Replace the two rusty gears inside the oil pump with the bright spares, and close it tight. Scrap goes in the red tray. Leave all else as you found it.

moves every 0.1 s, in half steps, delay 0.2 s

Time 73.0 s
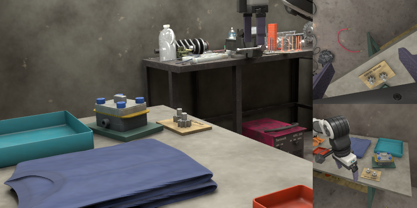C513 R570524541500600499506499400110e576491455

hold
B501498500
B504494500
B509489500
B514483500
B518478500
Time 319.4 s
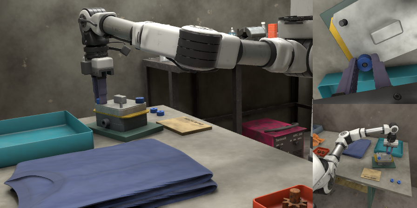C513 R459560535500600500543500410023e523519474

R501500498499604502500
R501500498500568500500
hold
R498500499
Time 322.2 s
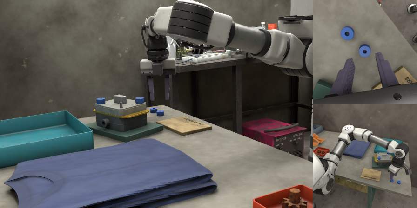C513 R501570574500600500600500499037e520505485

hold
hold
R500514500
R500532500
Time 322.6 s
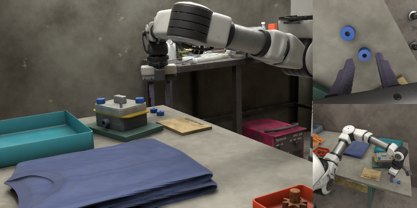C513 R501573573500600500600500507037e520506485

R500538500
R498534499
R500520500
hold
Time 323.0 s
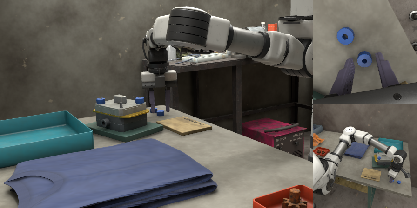C513 R501579573500600500600500507037e519508486

hold
R500498500500500500463
hold
hold
hold
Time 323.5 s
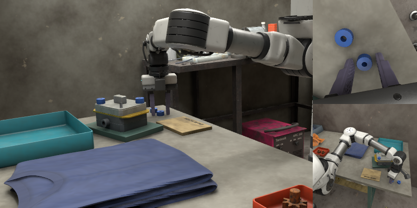C513 R501581573500600500600500507036e519509486

hold
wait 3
R500486500
R500470500500494500500
R500450500500464500500
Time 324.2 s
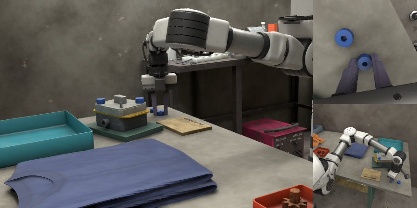C513 R501581573500600500600500507024e519509486

R500436500501432498500
R500428500501416498500e509480496
R499426497500414500500e503500495
R497430493500412500500e506494494
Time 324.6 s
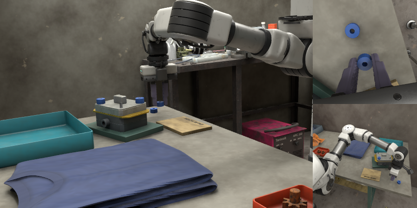C513 R501571573500600500595500533024e521503486

R494432487500412500500e508488491
R488438471500412500500e513490482
R480452457501412498500
R472468444501412498500e527484465
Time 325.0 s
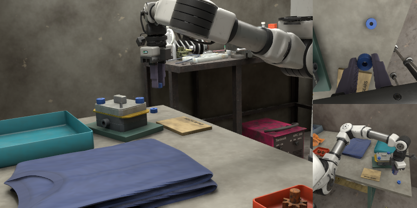C513 R500555572499600500555500583024e522502484

R471482437500412500500e521506459
R469494433500412500500
R468500435500412500500
R469500433498412499500
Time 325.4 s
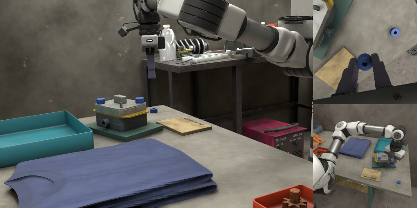C513 R495548561500600500493500600024e527500477

R469500433500412500500e524508466
R469500433500412500500e520518465
R469502433500412500500
R470500436500412500500
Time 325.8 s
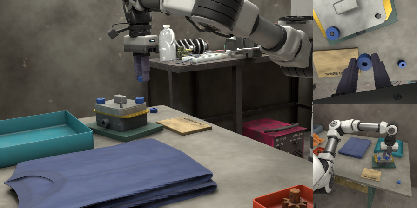C513 R488547546500600500433500574024e533499469

R470498436500412500500e522500476
R469500433500414500500e515516476
R469502433500414500500e517506480
R473500442500422500500
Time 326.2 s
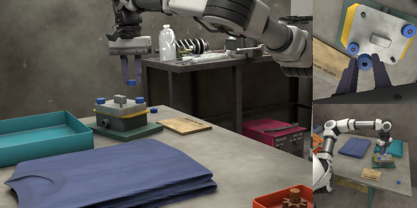C513 R481547532500600500402500518024e539498463

R476498452500436500500
R487500473500462500500
R495502490500486500500
R500500500
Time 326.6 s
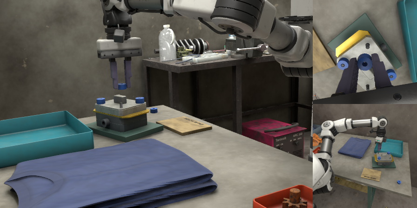C513 R475548520500600500408500461024e542498460

hold
hold
hold
R500518500
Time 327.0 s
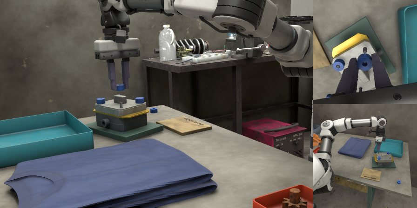C513 R475548518500600500410500456024e543497460

R500536500
R500540500
R500532500
R500522500
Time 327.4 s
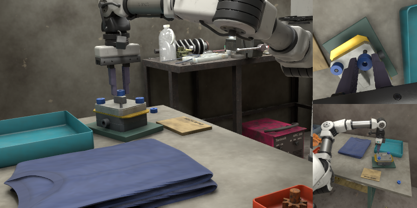C513 R475553518500600500410500456024e542499459

R500518500
R500516500
R500516500500508500500
R500510500500544500500
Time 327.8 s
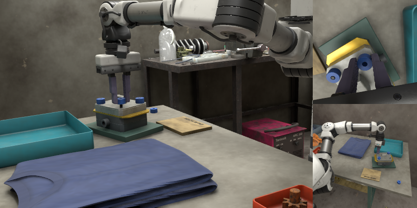C513 R475558518500600500410500456024e542501458

R500504500500584500500
R501504498500606500500e493532493
R501504498500610500500
R501502498499610502500
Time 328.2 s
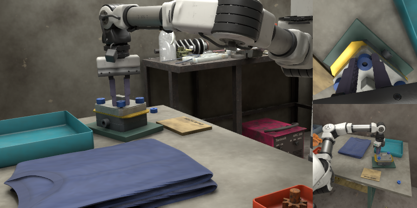C513 R475559518500600500400500496024e541504458

R501502498499610502500
R501502498499610502500
R501502498499610502500e493532496
R501502498499612502500
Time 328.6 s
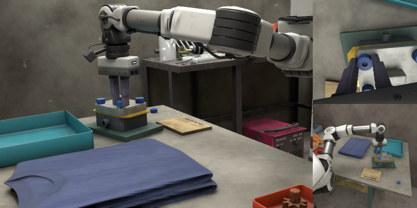C513 R475559519500600500428500570024e540510457

R501502498500612500500
R501502498500610500500
R501502498499610502500
R501504498499610502500e502490501
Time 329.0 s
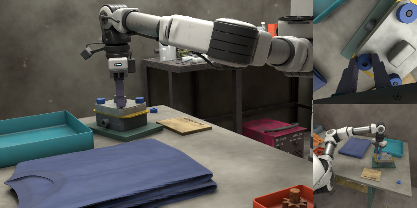C513 R475559519500600500502500600024e538515456

R501504498497610501500
R501502498497610501500
R501502498498610499500
R501502498498610499500e502490501
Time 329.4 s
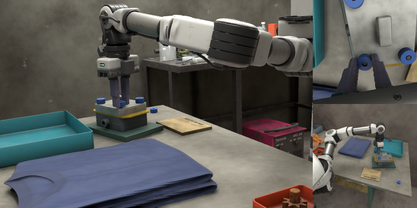C513 R475559519500600500573500568024e539516456

R501502498497610501500
R501502498497610501500
R501502498499612502500
R501502498499612502500e503494499
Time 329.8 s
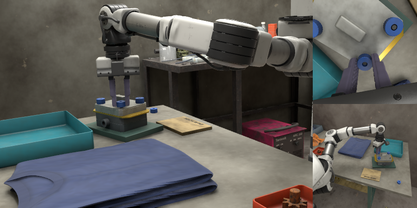C513 R475559519500600500600500494024e538516456

R501502498499610502500e504480500
R501502498499610502500
R501502498497610501500
R501502498497610501500e497510501
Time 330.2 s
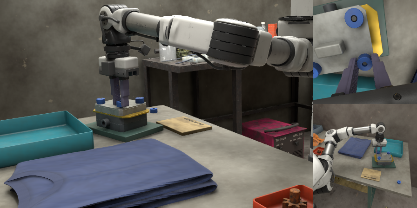C513 R474559519500600500564500423024e539515456

R501502498500610500500e506488499
R501502498500610500500
R501502498497602501500
R501502498497564501500
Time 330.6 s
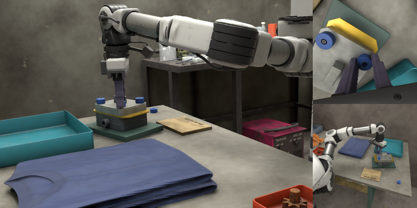C513 R474559519500600500488500401023e538516456

R501502498500524500500
hold
hold
R501502498500500500510
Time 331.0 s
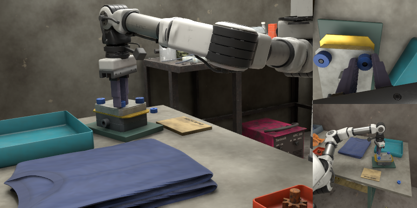C513 R474559519500600500451500413023e538517456

hold
hold
hold
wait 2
R500500500500492500500
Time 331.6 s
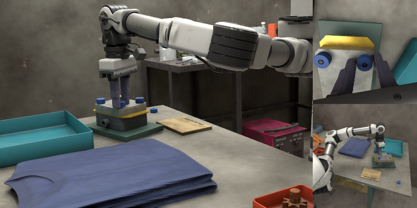C513 R475560518500600500451500413033e538517456

R500500500500452500500
R500500500500412500500
R500500500501392498500
R500498500501388498500
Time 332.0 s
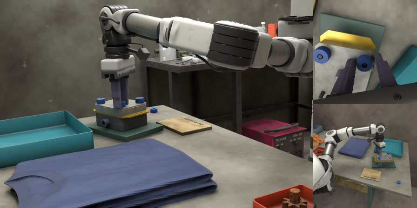C513 R475560518500600500473500404033e538517456

R500498500500388500500
R500500500500388500500
R500500500503388499500
R500500500503388499500
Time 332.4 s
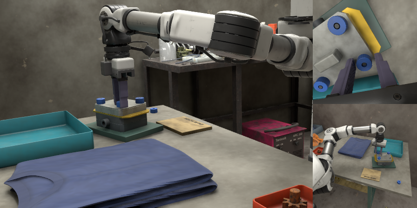C513 R475559518500600500552500415033e539512456

R500500500500388500500
R500500500500388500500
R499498502500388500500
R500498500501388498500e505482503
